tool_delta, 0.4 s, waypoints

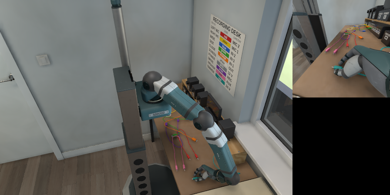R 194 1206 762, -69 72 -5, -8 0 100, 9, tips 16 30 125, 16 64 126, 6 43 74. Base. Camera 1219, -5 60 80, 100 9 0

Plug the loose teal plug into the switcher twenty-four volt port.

R499500501500500500491t498508500i501491500m500500500 B500500500
